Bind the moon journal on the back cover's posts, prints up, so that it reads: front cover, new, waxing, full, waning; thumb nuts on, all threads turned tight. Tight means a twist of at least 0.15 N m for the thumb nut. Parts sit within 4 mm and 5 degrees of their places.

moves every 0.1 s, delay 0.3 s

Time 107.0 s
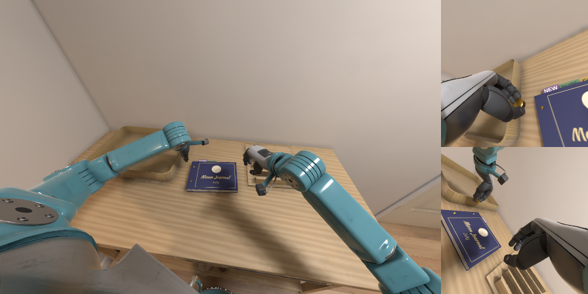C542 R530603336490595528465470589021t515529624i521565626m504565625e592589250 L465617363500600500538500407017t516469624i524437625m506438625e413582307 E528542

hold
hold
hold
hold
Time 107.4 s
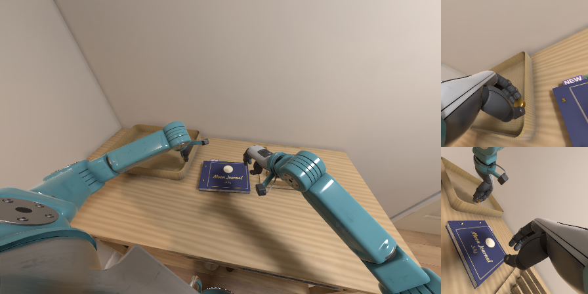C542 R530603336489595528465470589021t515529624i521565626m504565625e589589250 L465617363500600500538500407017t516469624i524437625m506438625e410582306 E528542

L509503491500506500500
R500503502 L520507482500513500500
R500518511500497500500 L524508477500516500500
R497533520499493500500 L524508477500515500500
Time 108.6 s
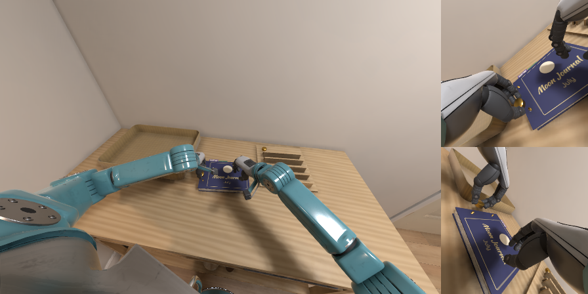C542 R522624345487596526458471586021t515529624i521565626m504565625e579593252 L483624346500600500498500400017t516469624i524437625m506438625e412587303 E528542

hold
hold
hold
hold
hold
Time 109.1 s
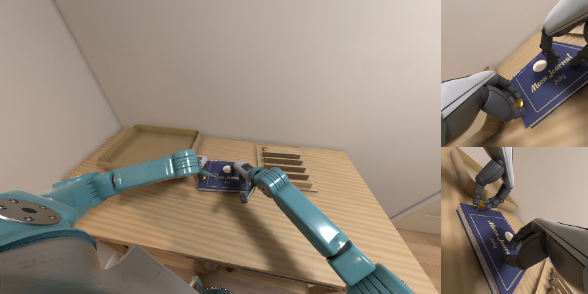C542 R521630345487596526458471586021t515529624i521565626m504565625e577594252 L485627344500600500493500400017t516469624i524437625m506438625e412589302 E528542

R501500501 L501500500
hold
R501500500
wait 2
R500502500
R500505500
R500506500
L500500501
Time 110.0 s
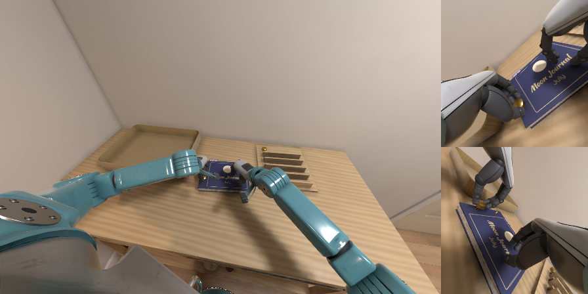C542 R521630345487596526458471586021t515529624i521565626m504565625e577594252 L485627344500600500493500400017t516469624i524437625m506438625e412589302 E528542

Rt500498501
hold
Rt500497501
R500506500 L499501500
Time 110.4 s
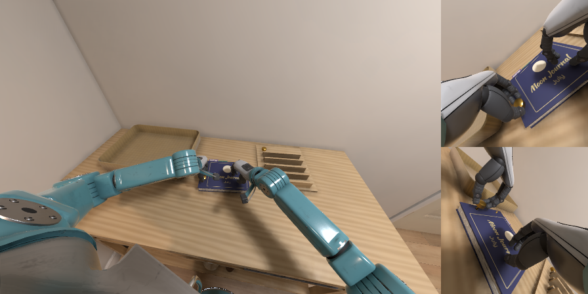C542 R521630346487596526458471586019t515531624i521565626m504565625e577594252 L485627344500600500493500400017t516469624i524437625m506438625e412589302 E528542

R500508500 L499503501
R500510500t500496501 L498504501
R500512500 L498505501
R500514500t501495501 L498505501
R500515500 L499505501
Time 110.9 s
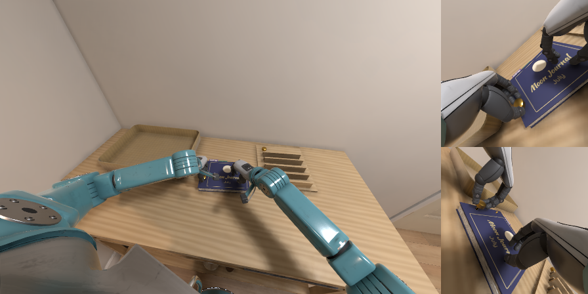C542 R521630346487596526458471586019t515531624i521565626m504565625e577594252 L485628344500600500493500400017t516469624i524437625m506438625e412589302 E528542

R500516501t501494501 L500504501
R500517501t501493502 L501504501
L500503502
Rt501492502 L500502502
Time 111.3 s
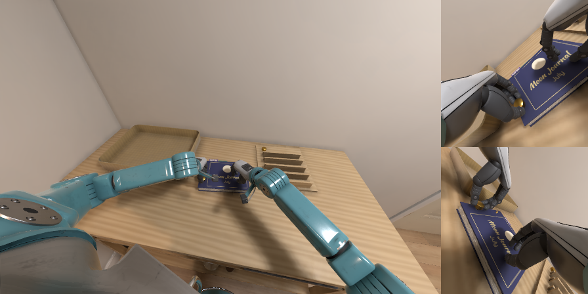C542 R521631346487596527458470586018t515532623i521565626m504565625e577594252 L484629344500600500493500400017t516469624i524437625m506438625e411589302 E528542

R500518500t502492503
Rt502491503
Lt499484495i499507498m500510496
Rt502490503
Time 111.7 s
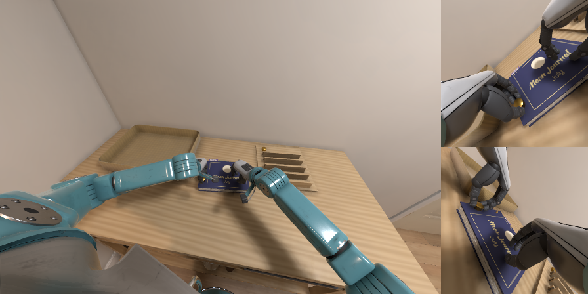C542 R521631346487596526458470586019t515531623i521565626m504565625e577594252 L484630344500600500493500400017t515469624i524437625m506438625e411589302 E528542

L500501501499504500500t500483495i498508498
Rt502489502 L500501501499521500500t500482495m500511496e481480503
L500501501500539500500
Rt502488502 L500500501500548500500i499509497m500512495
L499500501499549500500
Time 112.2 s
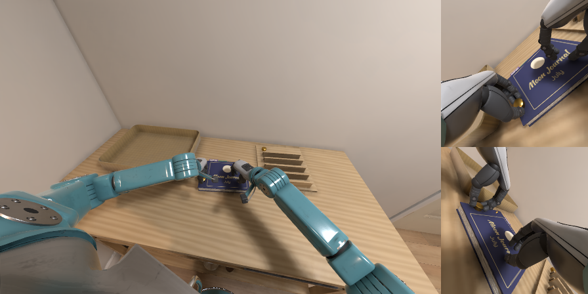C542 R521630346487596527458470586018t515531624i521565626m504565625e577594252 L484630344500600500493500400017t514469624i524437625m506438625e411589302 E528542

Rt503488503 L500500501499547499500
L499500501499544499500
Rt503487503 L499500501500541499500
L499500501500540499500
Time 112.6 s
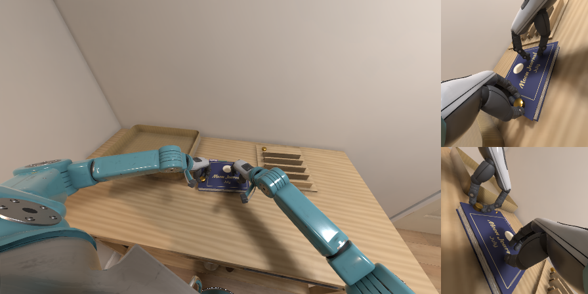C542 R521630346487596527458470586019t515531624i521565626m504565625e577594252 L484630344499600500434499425017t514469625i524436625m506437626e400574303 E528542

L499500501499541500500t502483494m500513494
Rt503486502 L500500501499545500500
L500500501499544499500
L500500501499528499500
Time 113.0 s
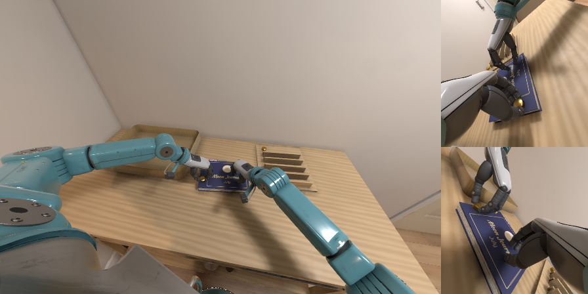C542 R521630346487595527458470586019t515530624i521565626m504565625e577594252 L484630345500600500403500476017t514469625i524437625m506437626e399568306 E528542

Rt502486502 L500499501500510500500
L499499500500502500500
Rt502486502 Lt503482495
hold
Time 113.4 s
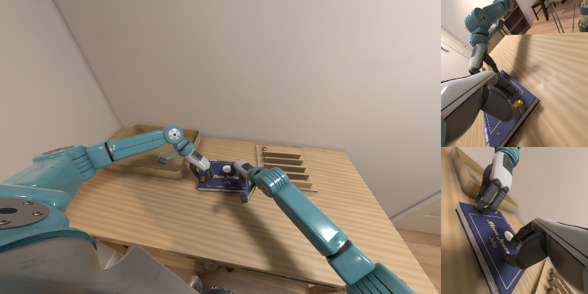C542 R521630346487595527458470586020t515530624i521565626m504565625e577594252 L484630345500600500404500529017t514469624i524437625m507438625e408573311 E528542

Rt502486502 L500501501500500500500
Rt502485502
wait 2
L500501501500500500500
hold
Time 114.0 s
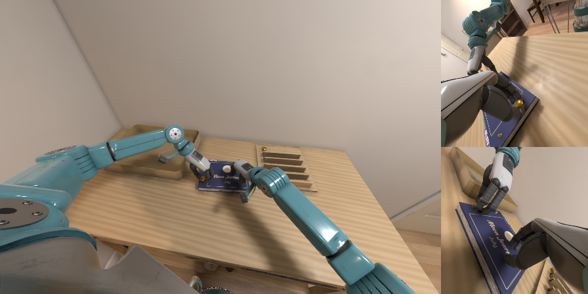C542 R521630346487595527458470586020t515529624i521565626m504565625e577594252 L484630345501600501406500533017t515470625i524437625m507438625e408573312 E528542

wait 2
L500500501t503483495i499507498m499511495
L500500501499499501500t501492498i499503499m500505498
Lt500501500i500499500m500499500
L500500499i500499500
L504500492t500501500i500498500m500498500
L509501487t501501500i500498500m500498500
L512502502t501501499i500496500m500496500
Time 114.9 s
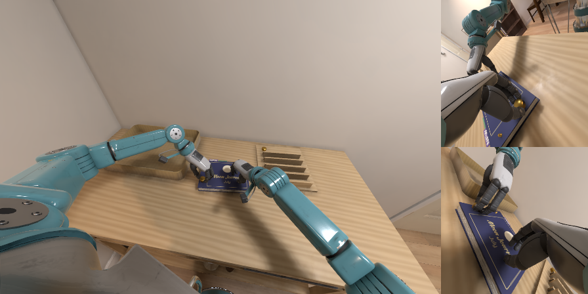C542 R521630346487595527458470586020t515529624i521565626m504565625e577594252 L484630345500600500406500533019t515471625i524437625m507437625e408573312 E528542

L510502520499500499500t501501499i500495500m500494500
L496501525t498498498
L482501516t496495498
Rt503486502 L479501496t499497499
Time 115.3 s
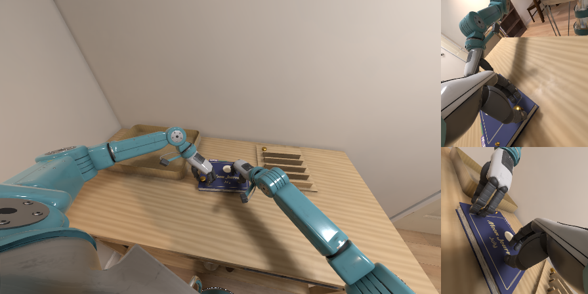C542 R521630346487595527458470586021t515529624i521565626m504565625e577594253 L487630342499600500405499533030t517479626i524434625m507435625e409573312 E528542

R501520499 L487501480t500499500
Rt503486503 L503502479i500505500
R501519499 L518503488m500504499
L522501508
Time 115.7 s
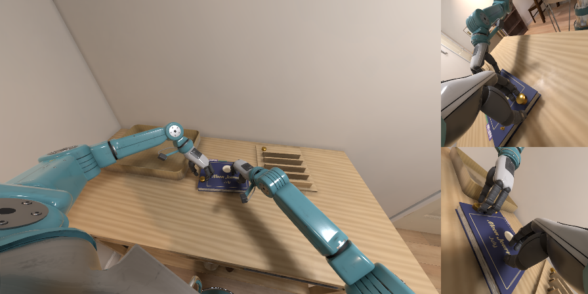C542 R521630346487595527458470586020t515529624i521565626m504565625e577594252 L482630347501600500405501532034t515477624i524426626m507430625e408573312 E528542

R501520499 L514501524
L496501526t497497500
L482501516t495493499
L478501496
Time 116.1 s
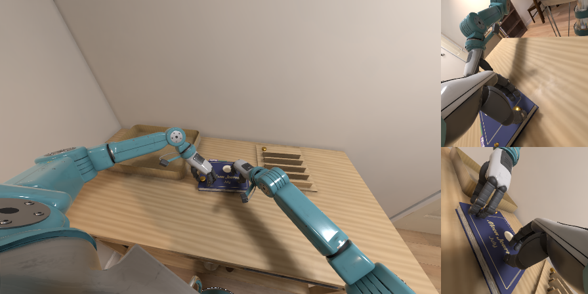C542 R521630346487595527458470586020t515530624i521565626m504565625e577594253 L487630342500600500405500533034t518479625i524430626m506430625e409574312 E528542

Rt502486502 L486501479t500499500
L503502478
Rt501485502 L518503487e506502503
L522502508
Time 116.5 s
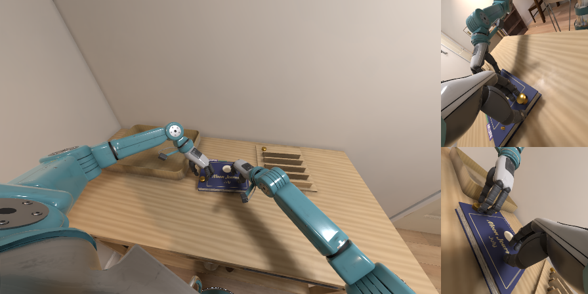C542 R521630346487595527458470586020t516530625i521565626m504565625e577594253 L482630347501600500405501532033t515476624i524426626m506430625e408573312 E528542

L514501524
L496500525
L482501516t494494499
L478501496
